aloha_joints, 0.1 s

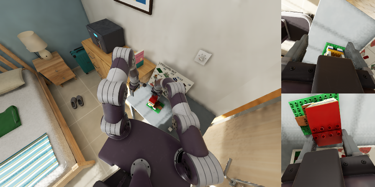R joints -34 86 -15 68 0 41 -133, 497 103 122, 0 0 -100, 23 97 0, 63. L joints 15 28 39 90 0 22 70, 421 287 204, 1 0 -100, 100 -9 1, 94. Torso joints 813. Base. Camera 4 31 935, 48 23 -85, 43 -90 0
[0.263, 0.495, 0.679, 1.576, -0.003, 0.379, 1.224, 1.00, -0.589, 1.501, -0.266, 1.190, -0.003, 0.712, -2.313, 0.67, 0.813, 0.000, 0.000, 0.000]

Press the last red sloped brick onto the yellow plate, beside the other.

[0.263, 0.491, 0.680, 1.580, -0.004, 0.377, 1.225, 1.00, -0.586, 1.492, -0.263, 1.202, 0.009, 0.705, -2.325, 0.83, 0.813, 0.000, 0.000, 0.000]
